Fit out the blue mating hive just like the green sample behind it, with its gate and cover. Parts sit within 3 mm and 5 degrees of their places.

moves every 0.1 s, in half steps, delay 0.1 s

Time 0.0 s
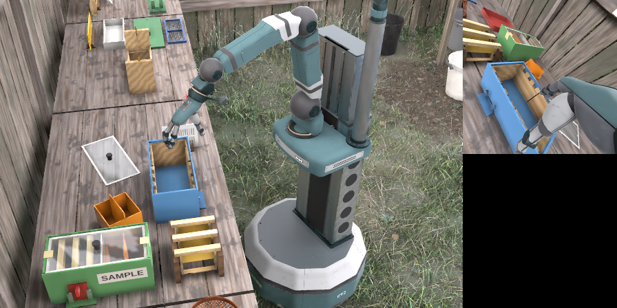C538 R459760602501600499415500447096t515488623i521606624m504606625e554690668

hold
R500496500
R500488500e500488500
R500476500e500472500
R500464500e500460500
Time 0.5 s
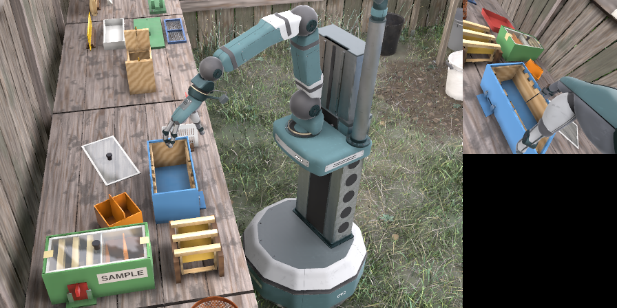C538 R459758601501600499415500447096t515488623i521606624m504606625e554689668

R500454500e500458500
R500446500e502458501
R500450500e502458501
R500456500e500458500
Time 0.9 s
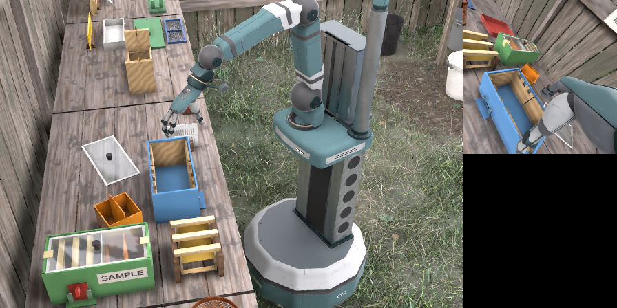C538 R459747602501600499415500447096t515488623i521606624m504606625e554681668

R500460500e500458500
R500460500e500458500
R500458500e500458500
R500458500e500458500
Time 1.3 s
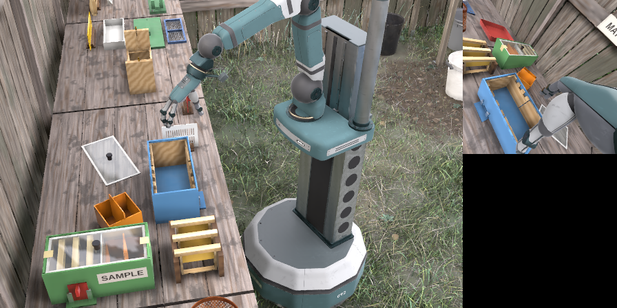C538 R459738602501600499415500447096t515488623i521606624m504606625e554671668

R500458500e500458500
R500458500e500458500
R500460500e500458500
R500458500e500458500
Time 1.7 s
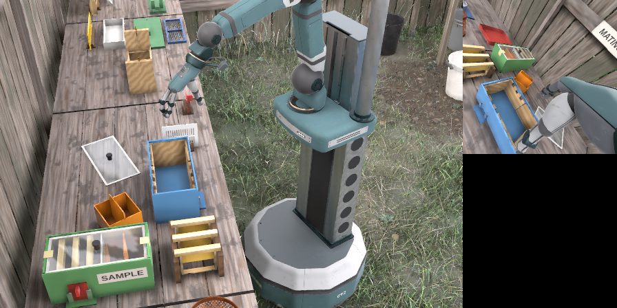C538 R459729601501600499415500447096t515488623i521606624m504606625e554662668

R500458500e500458500
R500460500e500458500
R499468502e498458499
R499478502e498466499
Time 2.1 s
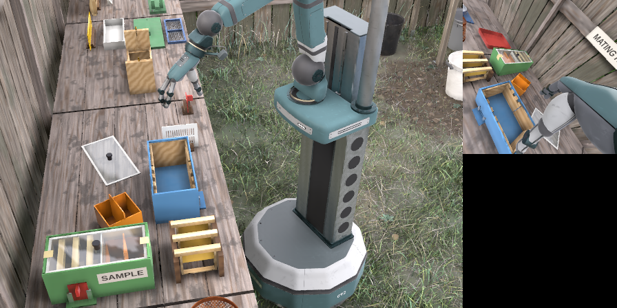C538 R459720601501600499415500447096t515488623i521606624m504606625e554653668

R500492500
hold
hold
hold
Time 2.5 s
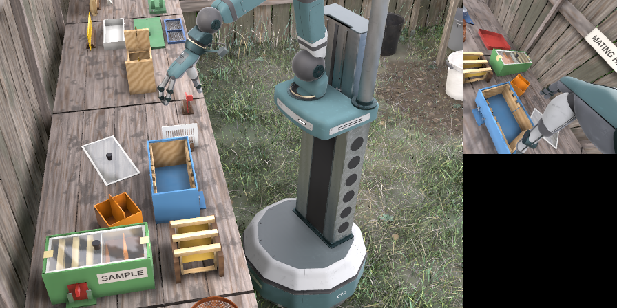C538 R459718602501600499415500447096t515488623i521606624m504606625e554649668

hold
hold
B501500504
B502500512
B504500522
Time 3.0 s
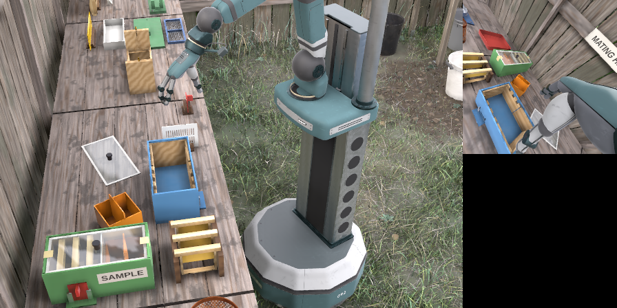C538 R460718601501600499416500446096t515488623i521606624m504606625e554649668

B505500530
R501500498 B507500538
B508500545
B509500552
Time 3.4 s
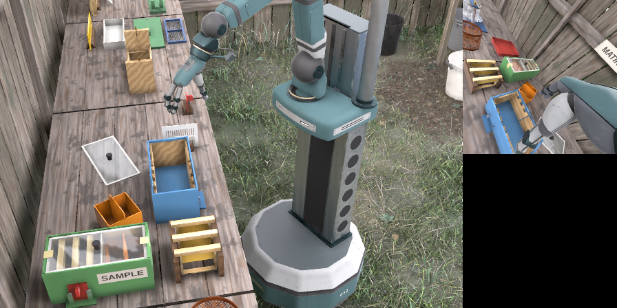C538 R466718588501600499421500438096t515488623i521606624m504606625e554649665

B510501559
B512501565
R501498498 B513501569
B514501573
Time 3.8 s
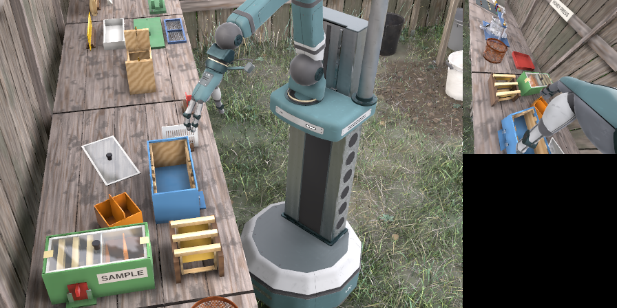C538 R481718567501600499434500425096t515488623i521606624m504606625e553649658

B514501577
B514501580
B514501582
B515501582
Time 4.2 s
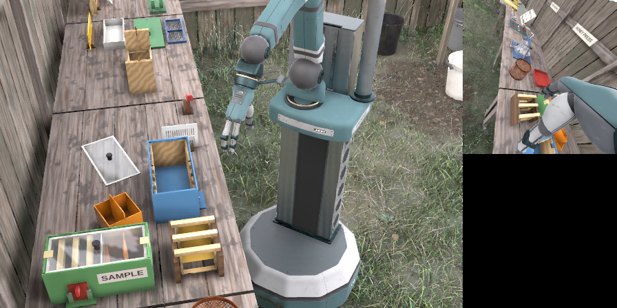C538 R506718544501600500454500411096t515488623i521606624m504606625e554649650

B515501582
B515501581
B514501579
B514501576
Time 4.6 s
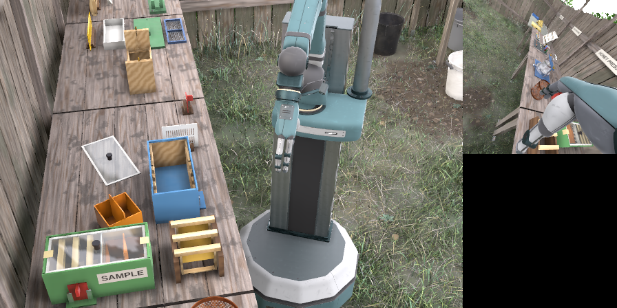C538 R533718528501600500474500403096t515488623i521606624m504606625e558649642

B513501572
B512501568
B511501563
R501500502 B510501556
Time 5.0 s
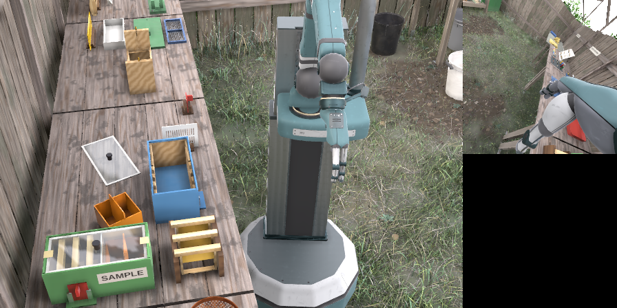C538 R563718519501600500496500400096t515488623i521606624m504606625e562649635

B509501549
B508501542
B507501535
R500500500 B505500527
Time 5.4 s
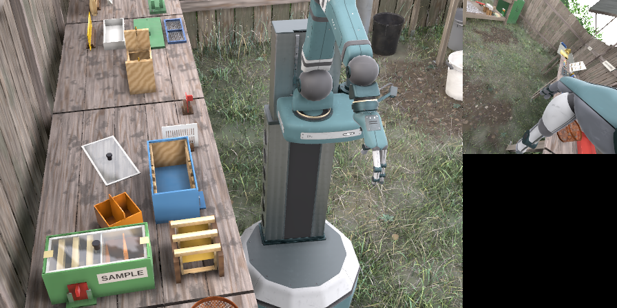C538 R587718517501600500513500401096t515488623i521606624m504606625e566649631

R498500500 B503500518
R496500501 B501500509
R498498500
hold
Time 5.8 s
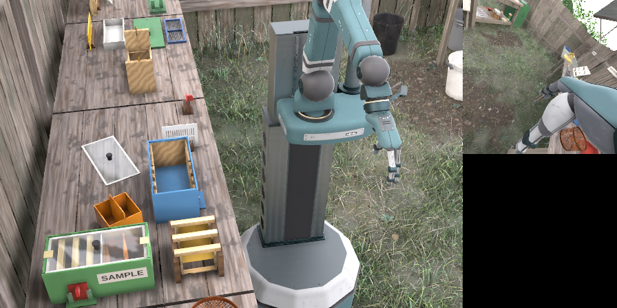C538 R593718517501600500517500401096t515488623i521606624m504606625e568649630

hold
hold
E492500
E469501
E436502
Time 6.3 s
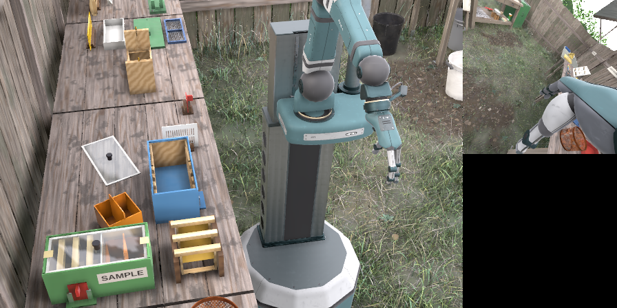C538 R593718517501600500517500401096t515488623i521606624m504606625e568649630

E404502
E385503
E382503
E398503
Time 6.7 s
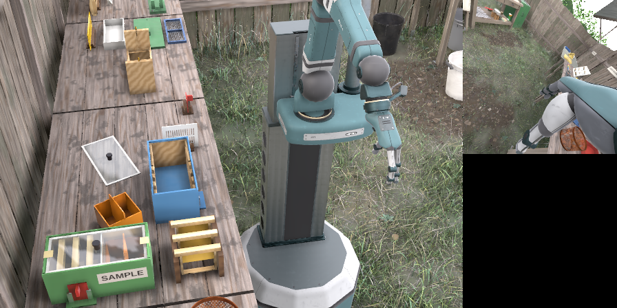C538 R593718517501600500517500401096t515488623i521606624m504606625e568649630

E429502
hold
hold
hold
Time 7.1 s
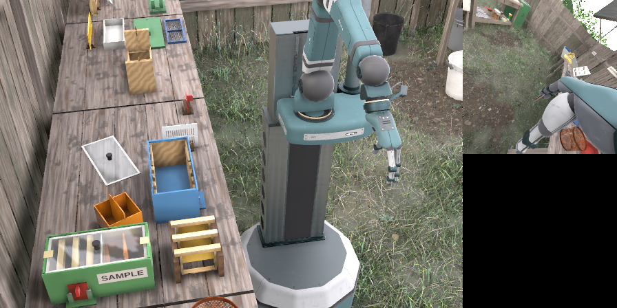C538 R593718517501600500517500401096t515488623i521606624m504606625e568649630

hold
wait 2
R496500499t500501500i500499500m500499500
R474500488500506500500t500512501i500488501m500488500
R449500474500512500500t500512501i500486501
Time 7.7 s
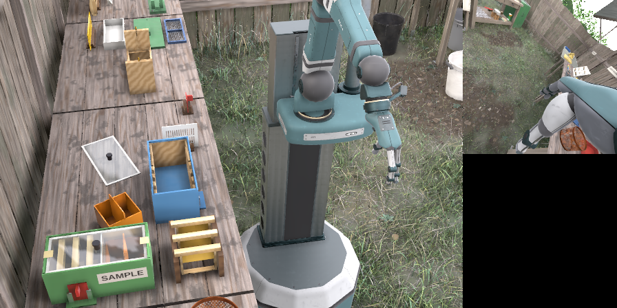C538 R593718517501600500517500401096t515488623i521605624m504606625e568649630

R419500462499516502500t500514501i500487500m500488500
R395500454500520503500t500512500i500488500m500488500
R379502453500524503500t500512500i500488500m500488500
R371502454499524502500t500512500i500488500m500488500
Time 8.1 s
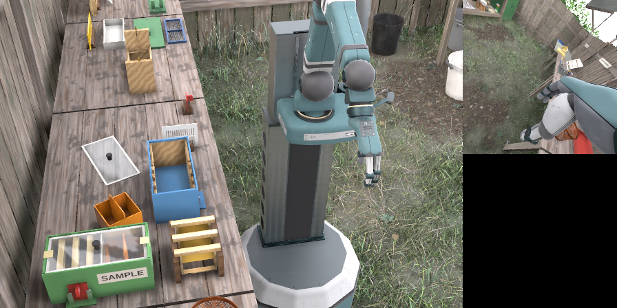C538 R577718510500600500505500400069t515505625i521588625m504590625e567650625

R365502460499524504500t500511500i500488500m500488500
R363502469499522504500t500510500i500488500m500488500
R361506477500524503500t500509500i500495500m500489500
R359508486500524503500t500508500i500495500m500495500
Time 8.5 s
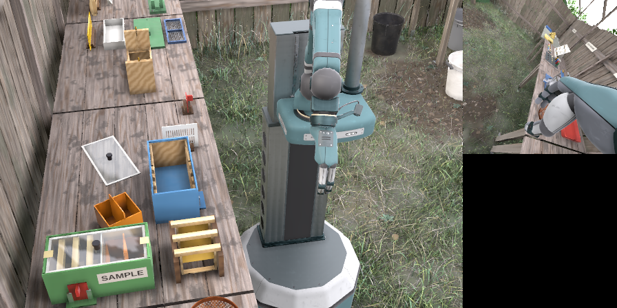C538 R550719501499600500488500401040t515518625i521572625m504575625e563652616

R358510493499522504500t500503500m500496500
R358510499499522504500i500499500m500499500
R359514507500522503500t500504499i500496499m500497499
R359518513500522503500t500502500i500499500m500499500
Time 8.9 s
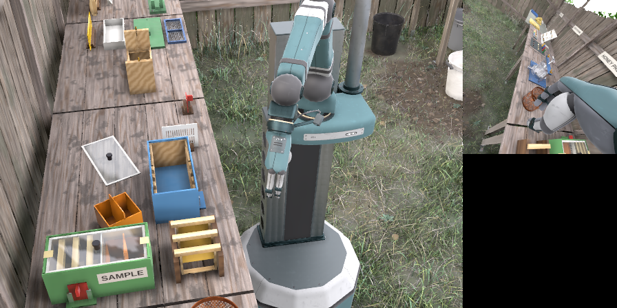C538 R521721499497600501471500404029t515524625i521568625m504568625e555655610

R361520520500522503500
R364522525500520503500i500502500
R366528532500520503500i500501500
R367532538500520503500
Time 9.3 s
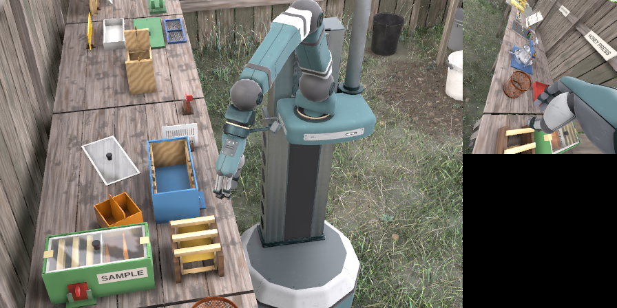C538 R492725502497600502456501410026t515526625i521567625m504567625e546658605

R370534543500520503500
R375538550500520503500
R379542554500518503500
R384546558500518503500
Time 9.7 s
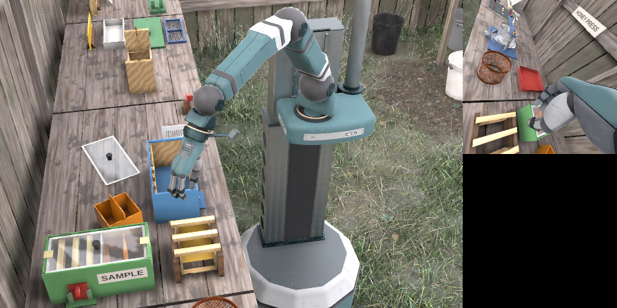C538 R468731509496600503444501417026t515526625i521567625m504567625e535663602

R388552562500518503500
R390554566500518503500
R396558568502516501500
R399562571502516501500
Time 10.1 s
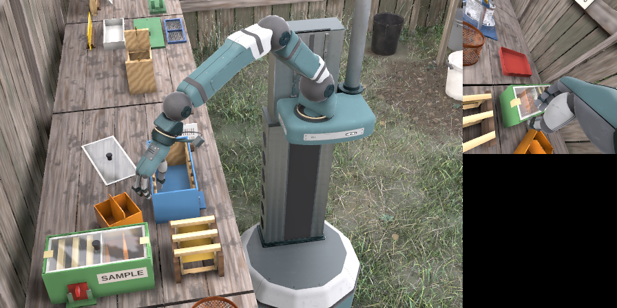C538 R441743523495600505432500427026t515526625i521567625m504567625e524670602

R405566573500516503500
R409566575500516503500
R419564572502514501500
R429558563502512501500
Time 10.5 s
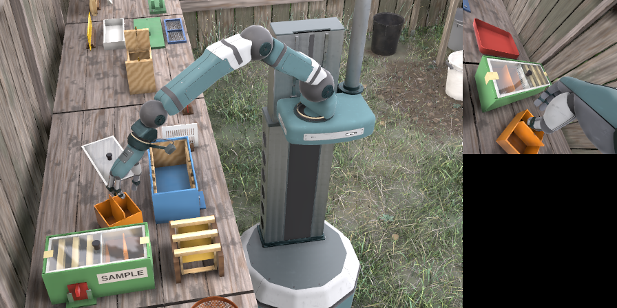C538 R420757538495600506424500435026t515526625i521567625m504567625e512678604

R447544549500510503500
R463530534500506503500
R481514518
R493504508
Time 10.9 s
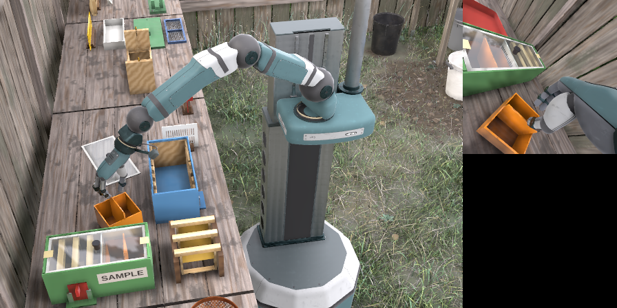C538 R408768549495600507419500441026t515526625i521567625m504567625e505685606

R500500503500500500500
hold
hold
R503520500
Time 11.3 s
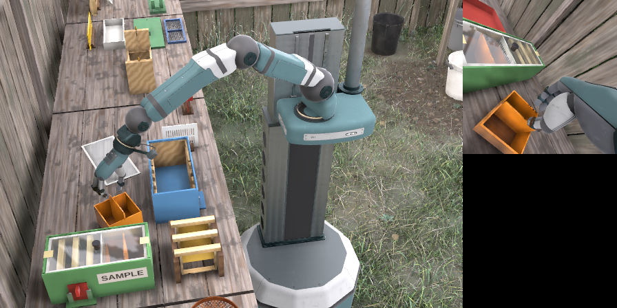C538 R408768550495600507419500441026t515526625i521567625m504567625e504685606

R506540500498502499500
R505552497
R504552498t500505500i500495500m500495500
R503544500
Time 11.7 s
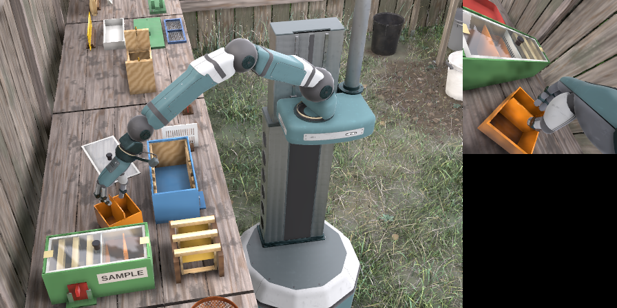C538 R408777549495600507418500442026t515527625i521567625m504567625e503687605

R502532501t500502500i500498500m500498500
R500516500t500506498i500497499m500498499
Rt500501500i500499500m500499500
Rt500504499i500497499m500498499
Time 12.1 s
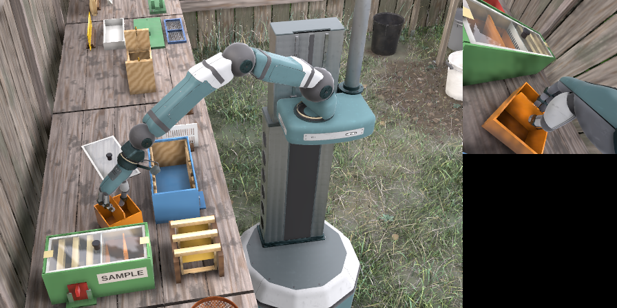C538 R409782550495600507418500442015t515533624i521562625m504563625e502690604

Rt501507498i500495499m500497499
Rt500503500i500496500m500495500
Ri500498501
Rt499499502i500498501m500496501
Rt499502501i500496500m500496500
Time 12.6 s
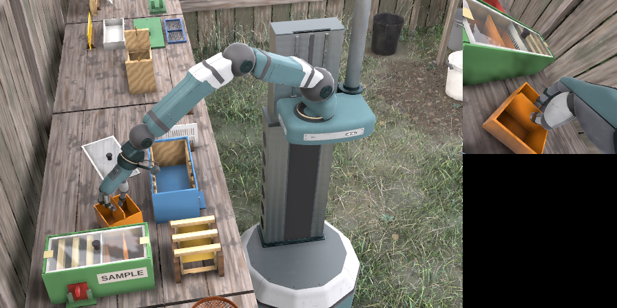C538 R409782550495600507418500442007t516536624i521558625m504558625e502690604

Rt500504500i500495500m500495500
Rt500506500i500495500m500495500
Rt500501500m500499500
R503502500503494503500t500505498i500498499m500499499
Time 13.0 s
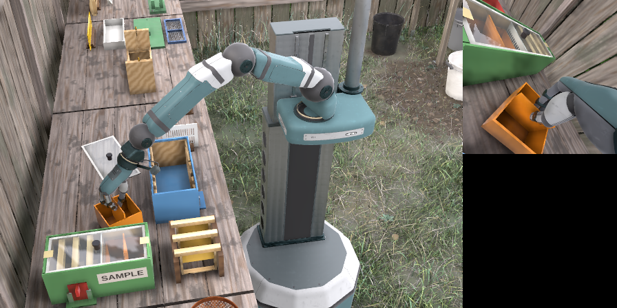C538 R409782550495600507418500442001t515538625i521554626m504554626e502690604

R503502500508486507500t501507497i500497498
R504502498514476512500t501509497i500496498m500496498
R503500497517470517500
R505500497518466519500t500507498i499495498m500497499
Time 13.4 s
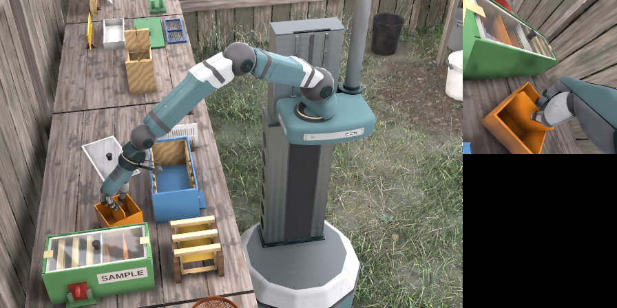C538 R409782550489599511425499434000t515539624i522554625m504554625e502690604

R505502497519466521500
R506502500517466523500
R506502500517468526500
R506504500516468527500
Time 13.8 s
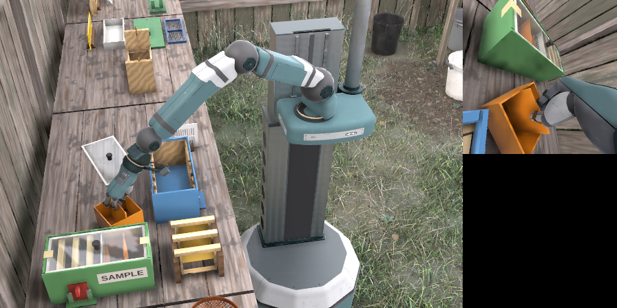C538 R409782549470593520444499417000t516538624i521555625m504552625e504688604

R506504500515470529500
R506504500513474527500
R506504500512478526500
R504504501509484521500
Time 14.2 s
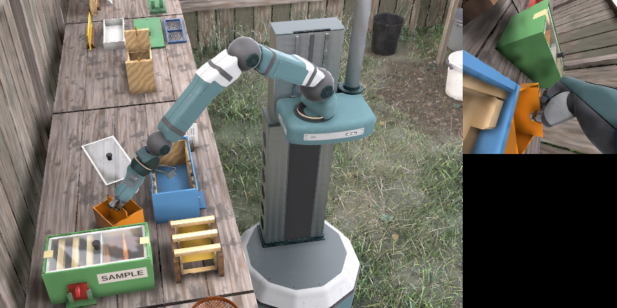C538 R409782549449584521461499408000t516538625i521555626m504551625e506685604

R503502500507490514500
R502502501
R500502500500498503500t497508498
hold
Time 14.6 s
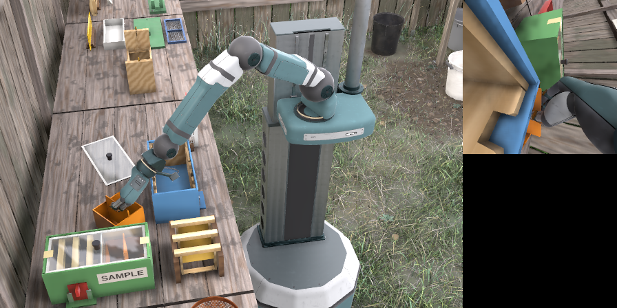C538 R410783549436575519471500404000t516538625i521555626m504551625e507685603

hold
R500498500i500493498m500498499
R500496500t498509497
R500490500
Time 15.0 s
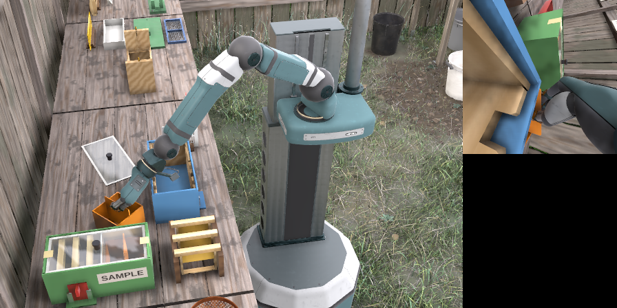C538 R410783549436574519471500404000t515538625i521555626m504552625e507684603

R500480500
R500458500
R500436500
R500408500
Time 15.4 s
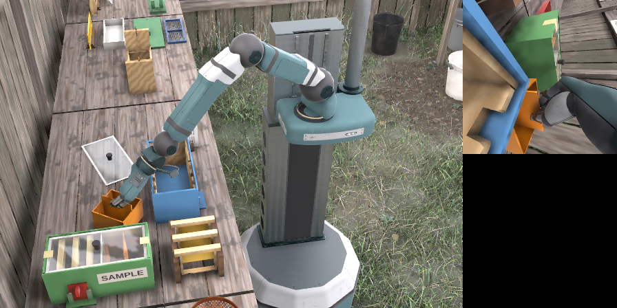C538 R410778549436574519471500404000t515538625i521553625m504552625e508682604

R500388500
R507378495
R517382483500496500500
R542404457500490500500
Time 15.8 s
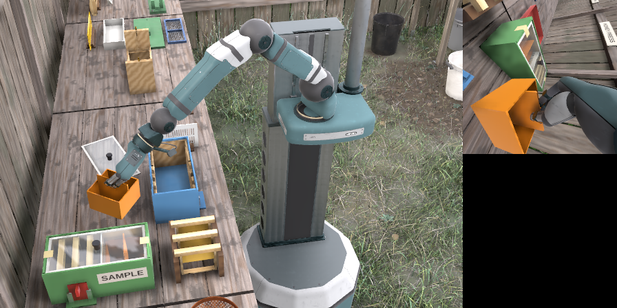C538 R410756549436574519472500404000t515538625i521553625m504552625e515672609

R567432431500486500500
R582454420497484500500
R589464419497482500500
R595474421499480502500
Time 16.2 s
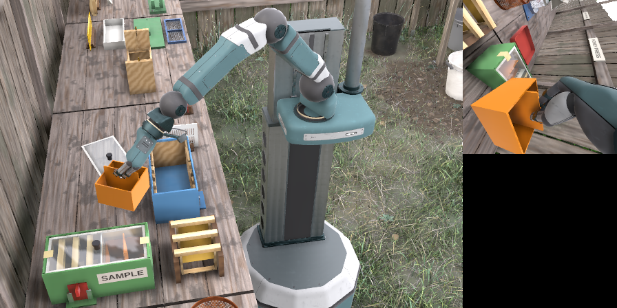C538 R423739536434574512481499402000t515538625i521553625m504553625e525665609

R601482421497480500500
R605492424498480499500
R608498430498480499500
R610504434497480500500
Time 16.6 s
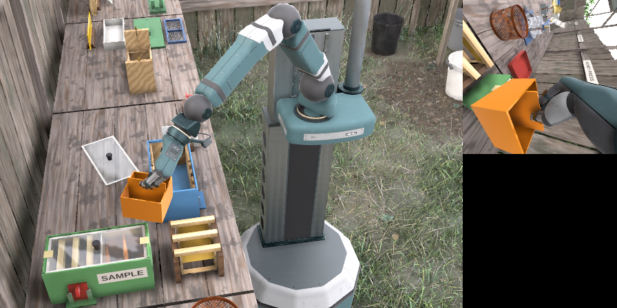C538 R444736519433574501496498400000t515538625i521553625m504553625e534662607

R615512438497480500500t500509497i499496499m501496498
R615520444498480499500
R613530449498480499500
R603538457498482499500
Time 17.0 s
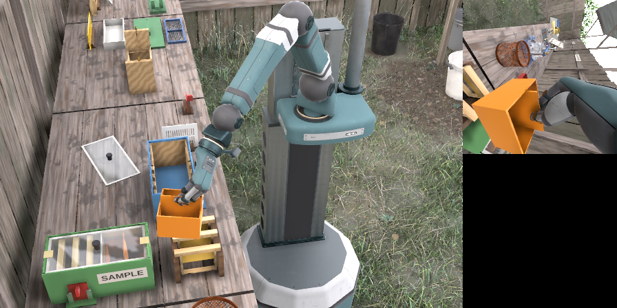C538 R465737507433574491509496400000t515538625i521553626m504552625e542660605

R591540465498484499500
R569534475498488499500
R546524484498492499500
R523512491
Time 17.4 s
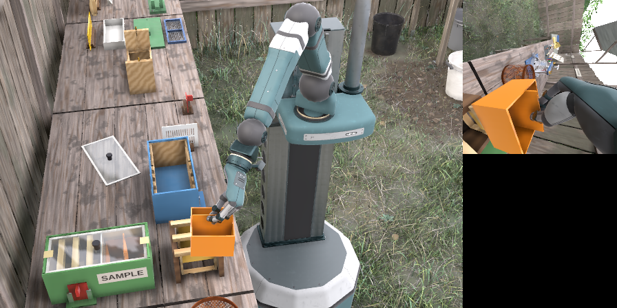C538 R487746498435574481522495403000t515538625i521554626m505552625e546660602

hold
hold
R503498500
hold
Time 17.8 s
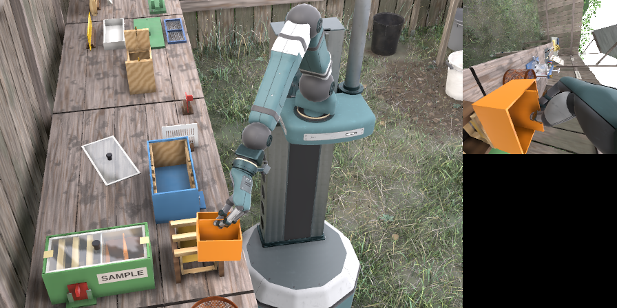C538 R489748497436574480524494403000t515538625i521554626m505552625e547660601

hold
B499500500
B494500501
B487500501
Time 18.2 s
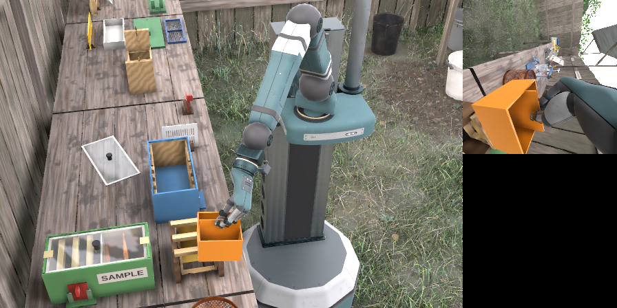C538 R490748497436574480524494403000t515538625i521553626m505552625e547660601

B479500501
B473500502
B467500502
B460500503
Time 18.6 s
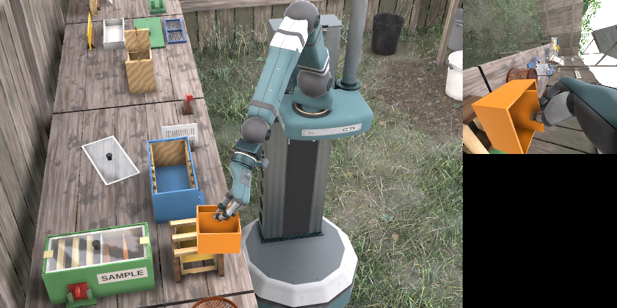C538 R489748504436574480524494403000t515538625i521554626m505552625e545660609

B454500503
B449500503
B445500504
B441500504
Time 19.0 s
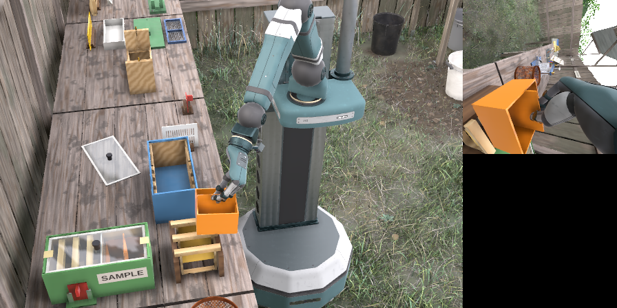C538 R487748523436574479525494403000t515538625i521553626m505552625e543660628

B437500504
B433500504
B431499505
B429499505
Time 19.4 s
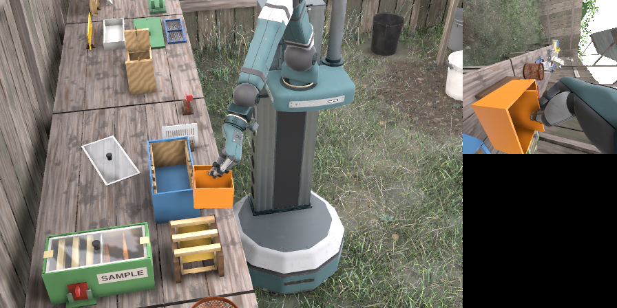C538 R484748549437574479526494404000t515538625i521554626m505552625e538660655

B428500503
B427500502
B428500505
B429499505
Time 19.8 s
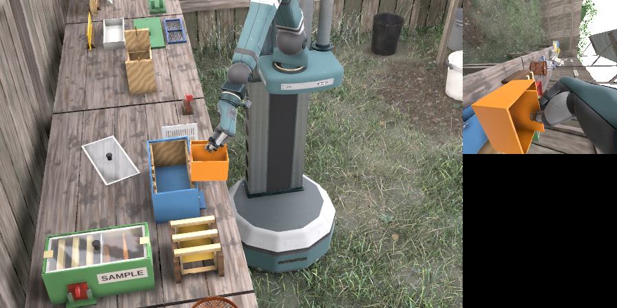C538 R479748579437574478527494404000t515538625i521554626m505552625e533660685

B430500505
B432500503
B434500504
B438500504
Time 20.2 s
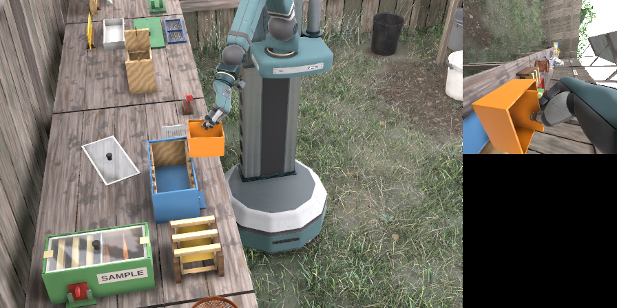C538 R475748608437574477528494404000t515538625i521553626m505552625e527660715

B442500504
B447500504
B452500504
B458500503
